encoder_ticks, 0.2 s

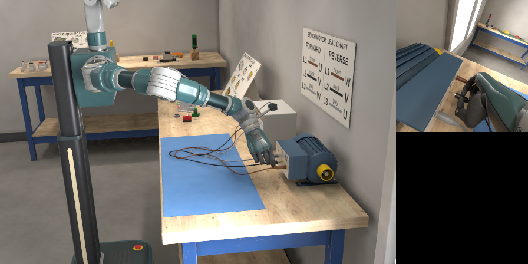R joints 95 47 -121 73 -123 70 -44, 664 -421 882, 34 -1 -94, 1 -100 1, 2, tips 19 35 106, 18 57 108, 6 46 62, -10 43 55, -22 42 50. Torso joints 681. Base. Camera 300 -1788 1502, 8 94 -33, 99 -9 -4
3131,2588,669,2881,645,2846,1548,2,19,35,106,18,57,108,6,46,62,-10,43,55,-22,42,50,681,0,0,2048

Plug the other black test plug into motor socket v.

3128,2582,671,2868,648,2843,1543,1,19,41,103,19,51,105,7,46,62,-10,43,55,-22,42,50,681,0,0,2048
